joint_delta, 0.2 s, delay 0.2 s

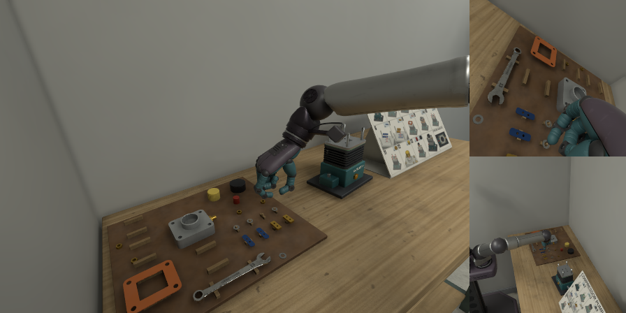R joints 57 54 73 86 -16 62 -72, 551 -10 101, 1 -1 -100, 20 98 0, 7, tips 18 31 105, 18 62 107, 6 44 74, -10 40 66, -21 39 60. Torso joints 594. Base. Camera 177 278 417, 82 -41 -40, -48 -87 -9

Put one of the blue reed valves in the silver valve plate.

R427540509503474526459502t500499500i500502501m500500500r500500500l500500500 T501 B500500500
